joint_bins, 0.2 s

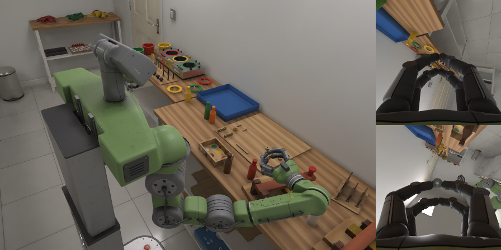R joints 38 2 70 42 156 -149 -120, 517 -249 261, 26 96 -9, -89 19 -42, 13, tips 18 -16 131, 18 13 131, -18 6 130, -18 -6 129. L joints 65 -25 94 79 77 -137 -27, 357 546 265, 61 36 -71, -74 58 -35, 0, tips 18 8 146, 18 -5 146, -18 -6 146, -18 7 146. Torso joints 643. Base. Camera -212 -670 961, 50 63 -59, 81 -59 4

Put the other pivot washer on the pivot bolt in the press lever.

127 128 128 128 127 129 127 0 128 128 128 128 128 128 128 128 128 128 128 128 128 129 127 127 127 128 128 0 128 128 128 128 128 128 128 128 128 128 128 128 128 116 103 118
